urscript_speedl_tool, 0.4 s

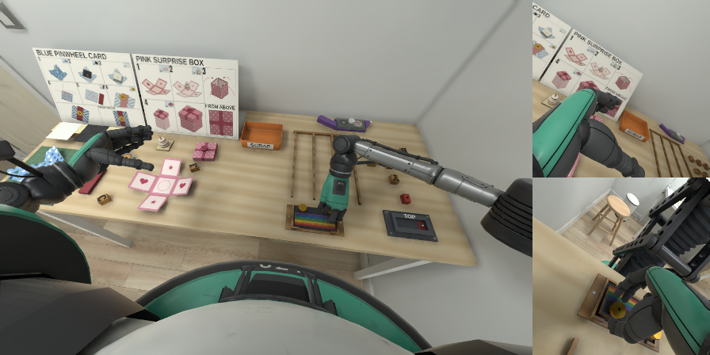R 209 569 247, 0 100 1, -19 1 -98, 33, tips 15 23 124, 24 71 126, 6 71 126, -10 40 66, -21 39 59. L -279 332 303, 88 34 33, 33 4 -94, 96, tips 15 12 123, 21 -106 124, 4 -106 125, -13 -107 122, -28 -104 102. Base. Camera 618, 0 84 55, 100 0 0

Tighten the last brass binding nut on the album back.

speedl(in_tool([-0.002, -0.005, -0.003, 0.01, -0.01, -1.73]), a=5) # right
rq_move(167) # right
set_thumb([0.000, 0.000, 0.000]) # right
set_index([0.000, 0.000, 0.000]) # right
set_middle([0.000, 0.000, 0.000]) # right
set_ring([0.000, 0.000, 0.000]) # right
set_little([0.000, 0.000, 0.000]) # right
speedl(in_tool([0.000, 0.000, 0.000, 0.00, 0.00, 0.00]), a=5) # left
rq_move(0) # left
set_thumb([0.000, 0.000, 0.000]) # left
set_index([0.000, 0.000, 0.000]) # left
set_middle([0.000, 0.000, 0.000]) # left
set_ring([0.000, 0.000, 0.000]) # left
set_little([0.000, 0.000, 0.000]) # left
set_base([0.000, 0.000, 0.000])
